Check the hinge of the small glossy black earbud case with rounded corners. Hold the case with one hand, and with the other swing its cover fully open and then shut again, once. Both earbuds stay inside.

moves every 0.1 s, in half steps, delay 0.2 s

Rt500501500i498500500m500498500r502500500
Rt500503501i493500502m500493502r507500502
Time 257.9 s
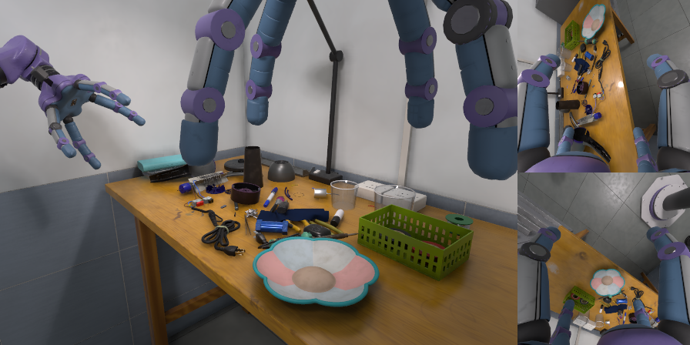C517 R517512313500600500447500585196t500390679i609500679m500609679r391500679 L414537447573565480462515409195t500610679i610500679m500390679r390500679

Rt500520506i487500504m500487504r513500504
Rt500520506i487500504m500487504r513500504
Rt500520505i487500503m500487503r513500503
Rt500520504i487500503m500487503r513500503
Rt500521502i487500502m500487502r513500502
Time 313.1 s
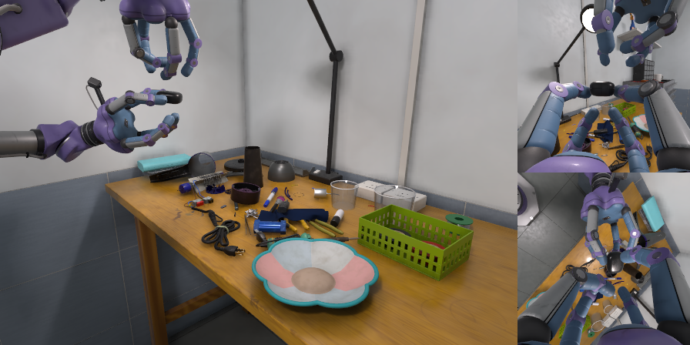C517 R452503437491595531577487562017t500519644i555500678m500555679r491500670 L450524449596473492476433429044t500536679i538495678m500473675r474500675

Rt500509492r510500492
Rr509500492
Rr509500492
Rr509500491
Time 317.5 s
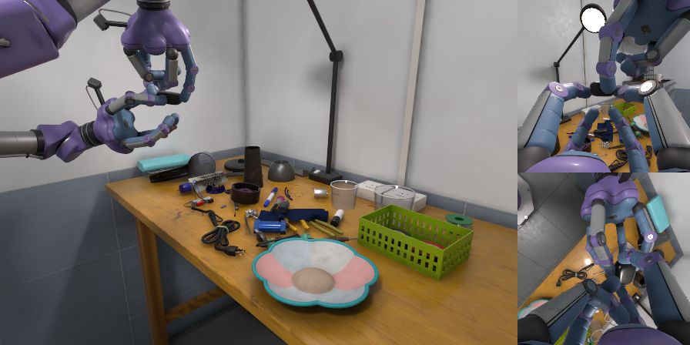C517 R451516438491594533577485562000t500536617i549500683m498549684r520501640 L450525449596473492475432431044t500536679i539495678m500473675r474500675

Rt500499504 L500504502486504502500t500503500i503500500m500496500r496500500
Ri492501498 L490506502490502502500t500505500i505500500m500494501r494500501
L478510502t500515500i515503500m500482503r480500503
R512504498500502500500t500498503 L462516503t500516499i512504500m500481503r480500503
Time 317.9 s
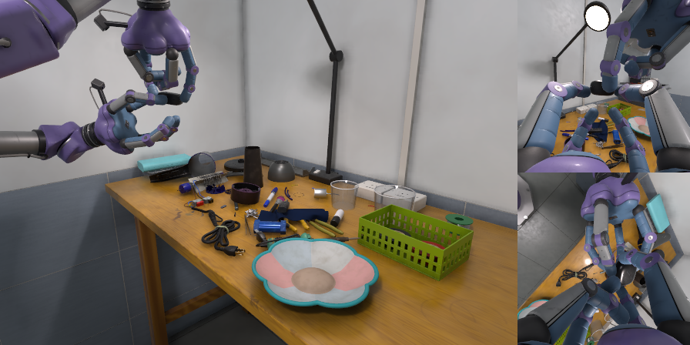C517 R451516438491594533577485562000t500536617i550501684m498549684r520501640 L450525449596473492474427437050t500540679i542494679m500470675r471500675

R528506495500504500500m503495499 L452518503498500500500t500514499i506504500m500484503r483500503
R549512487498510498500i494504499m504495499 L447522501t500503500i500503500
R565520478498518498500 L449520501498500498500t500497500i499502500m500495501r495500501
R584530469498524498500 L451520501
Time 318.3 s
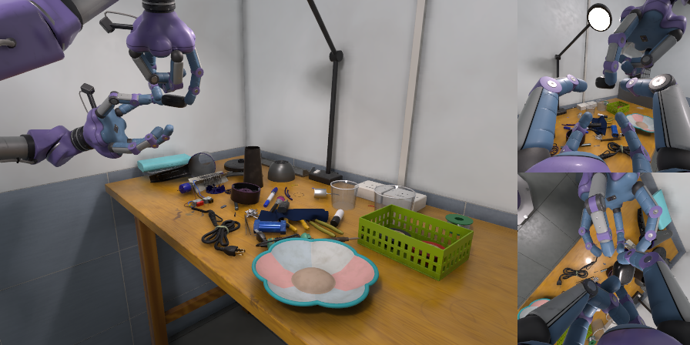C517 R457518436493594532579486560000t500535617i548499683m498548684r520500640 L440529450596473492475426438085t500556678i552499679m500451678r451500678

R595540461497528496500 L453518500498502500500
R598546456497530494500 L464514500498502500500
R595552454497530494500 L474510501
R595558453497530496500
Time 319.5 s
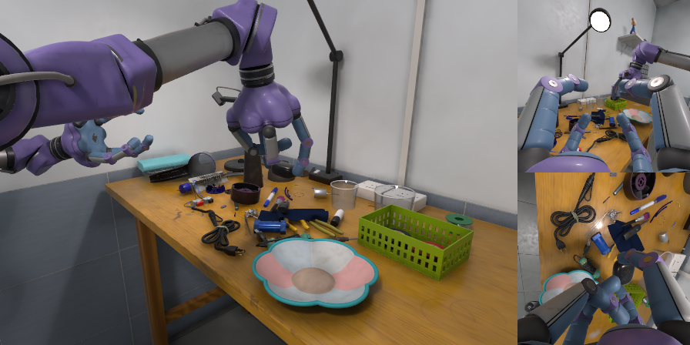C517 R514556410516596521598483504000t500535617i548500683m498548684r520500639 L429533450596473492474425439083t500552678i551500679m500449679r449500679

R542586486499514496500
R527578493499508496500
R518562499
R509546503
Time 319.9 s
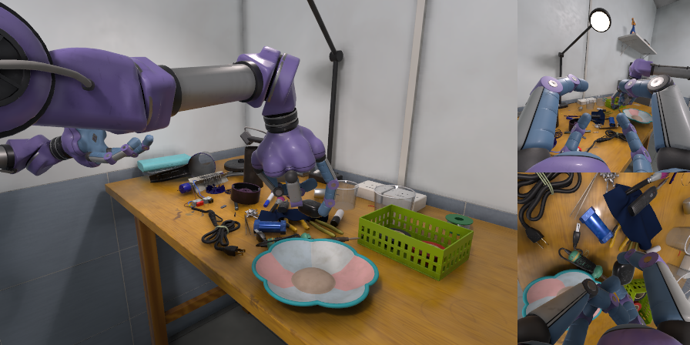C517 R524574406520596518598481493000t500535616i548500683m498548684r520500640 L429533450596473492474425439083t500552678i551500679m500449679r449500679

R505530505
R501516504502500500500
hold
hold
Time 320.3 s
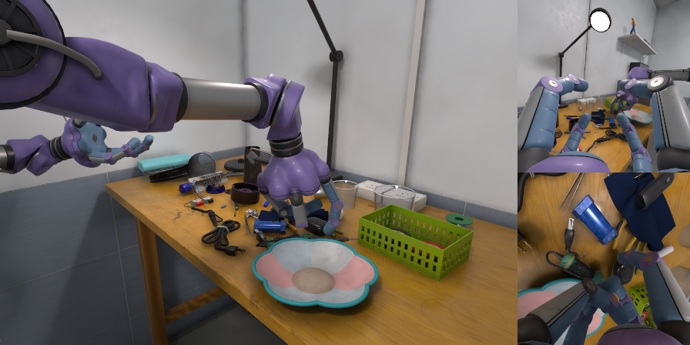C517 R525581407520596518598481493000t500535617i548500683m498548684r520500640 L429533450596473492474425439083t500552678i551500679m500449679r449500679

hold
R498506500
R498512500
R498514498
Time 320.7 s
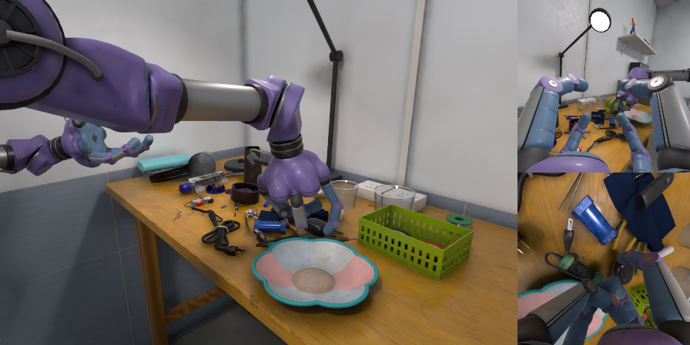C517 R525582406520596518598481493000t500535616i548500683m498548684r520500640 L429533450596473492474425439083t500552678i551500679m500449679r449500679

R498512498
R498512500
R500508502
R500506500
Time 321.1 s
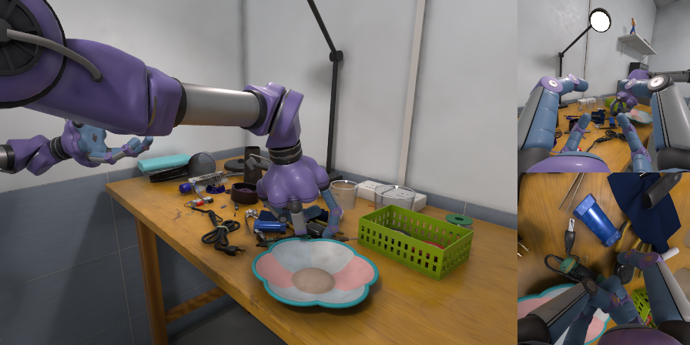C517 R525585406520596518598481493000t500535617i548500683m498548684r520500640 L429533450596473492474425439083t500552678i551500679m500449679r449500679

hold
hold
hold
Ri505500500m500505500
Rt500498503i507500500m500507500
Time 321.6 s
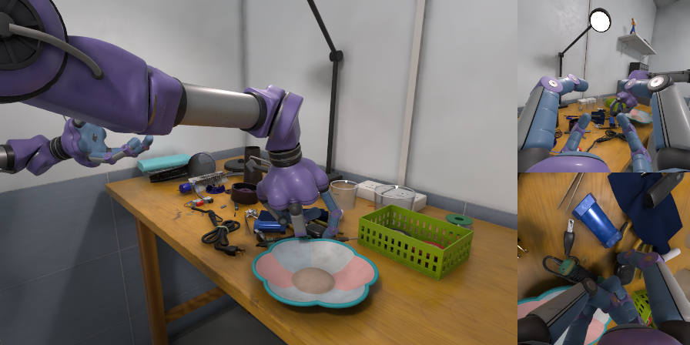C517 R525585406521596518598480493000t500535616i548499683m498548684r520500640 L429533450596473492474425439083t500552678i551500679m500449679r449500679

Rt500498504i508500500m500509500
R500500500i504500500m500504500
Rt500499505i502500498m501502498
Rt500499505i502500498m502502498
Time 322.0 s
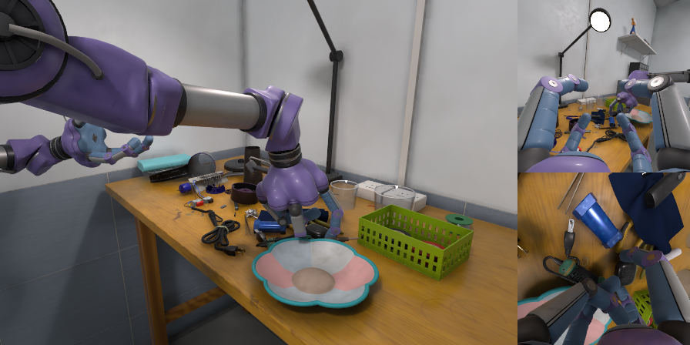C517 R525586406520596518598481493002t500535616i556499683m498556684r520500640 L429533450596473492474425439083t500552678i551500679m500449679r449500679

Rt500499505m502503498
Rt500499505i501500498m501501498
hold
Rt500498503i499500498m500498498
Rt500498503i498500498m500498498
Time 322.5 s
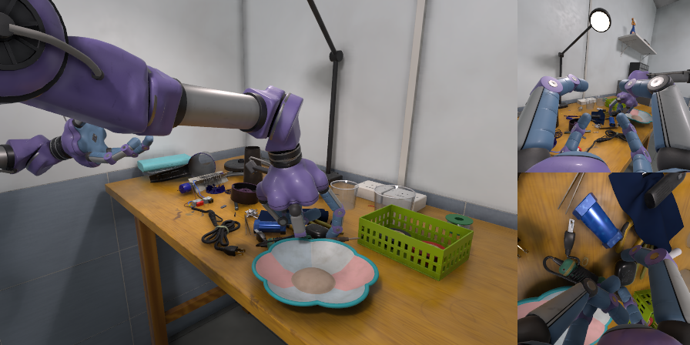C517 R525586406520596518598481493001t500535616i556499680m500556680r520500640 L429533450596473492474425439083t500552678i551500679m500449679r449500679

hold
R500498500
R500488500t500499505
R500472502
R500454500t500499505
R498440498
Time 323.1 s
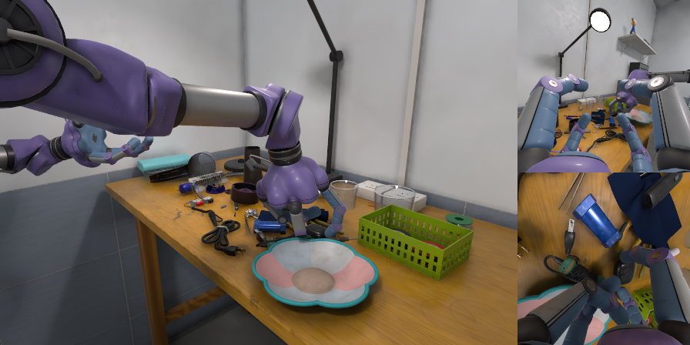C517 R525583407520596519598481493000t500535617i554500679m500555679r520500639 L429533450596473492474425439083t500552678i551500679m500449679r449500679

R493430493
R490430490t500498503
R494456491
hold
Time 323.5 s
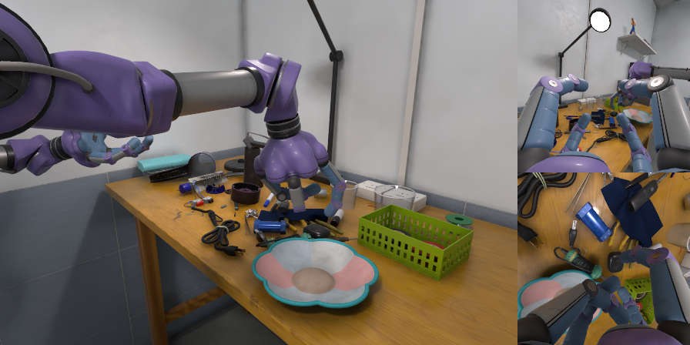C517 R523569405521596519598480493000t500536617i554500679m500555679r520500640 L429533450596473492474425439083t500552678i551500679m500449679r449500679

hold
R500500502t500499505
R498496498t500487524i537500503m500484500r482500521
R483476487t500453551i583500486m500496500r413500548
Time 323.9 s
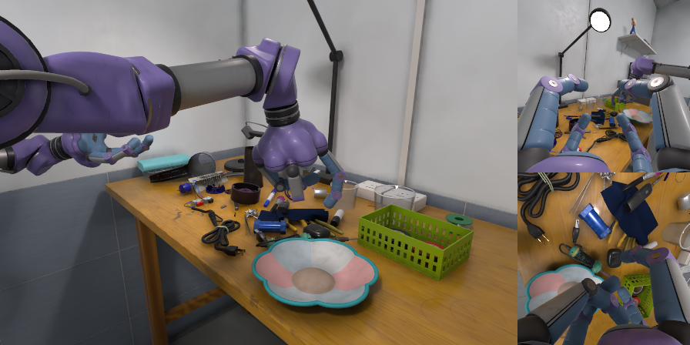C517 R523567405520596518598481493000t500535617i554500679m500555679r520500639 L429533450596473492474425439083t500552678i551500679m500449679r449500679

R469452473t500413558i583501479m500510500r340501519
R461436464t500415539m501523500r360501499
R461434462t500445514
R464442468t500476502i508500494r474500484
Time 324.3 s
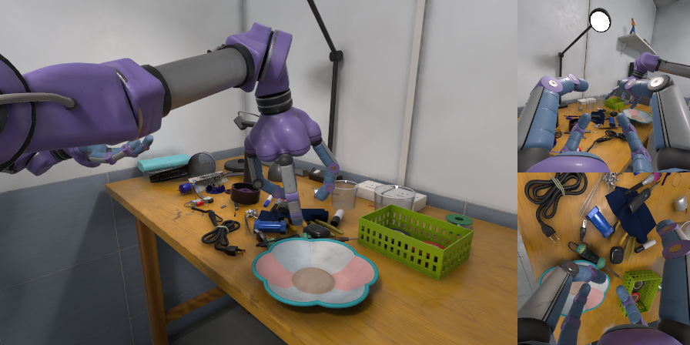C517 R518558400521596519598480493080t500459677i637500664m500559679r387500679 L429533450596473492474425439083t500552678i551500679m500449679r449500679

R471454475t500489499i504500497r486500489
R483474485t500493500m500502500
Rt500495500
hold
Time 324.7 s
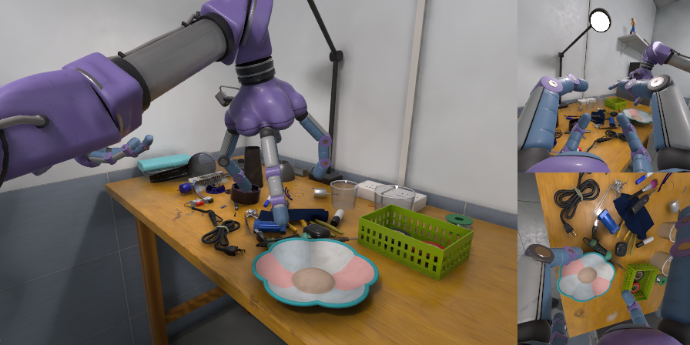C517 R512548395521596519598480493117t500433679i645500658m500569679r356500660 L429533450596473492474425439083t500552678i551500679m500449679r449500679

hold
hold
hold
hold
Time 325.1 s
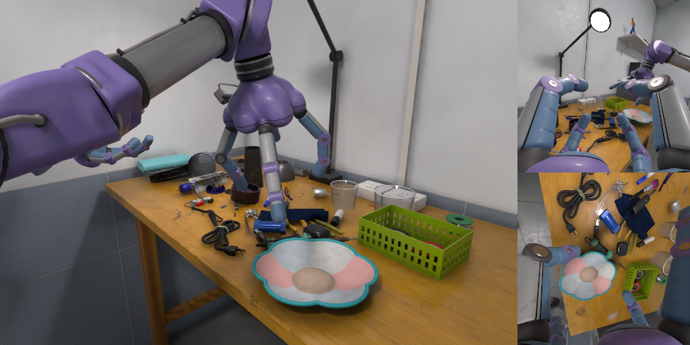C517 R512548395520596518598481493119t500431679i645500658m500570679r354500658 L429533450596473492474425439083t500552678i551500679m500449679r449500679

hold
hold
hold
hold
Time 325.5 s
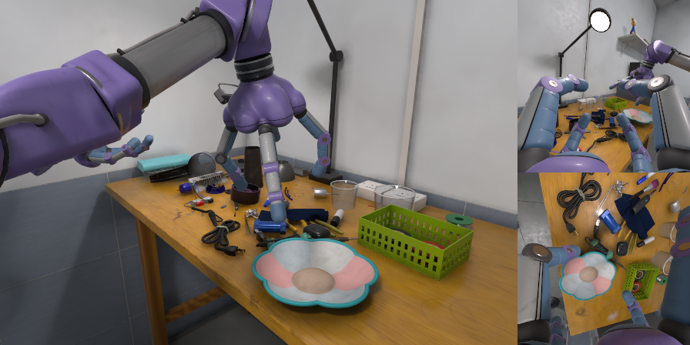C517 R512548395520596518598481493119t500431679i645500658m500570679r354500658 L429533450596473492474425439083t500552678i551500679m500449679r449500679

hold
hold
hold
hold
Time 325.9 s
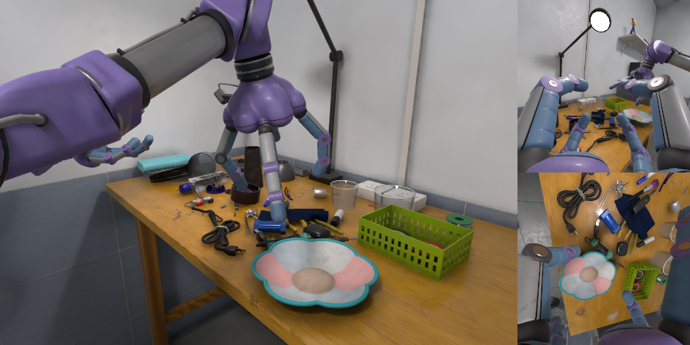C517 R512548395520596518598481493119t500431679i645500658m500570679r354500658 L429533450596473492474425439083t500552678i551500679m500449679r449500679

done
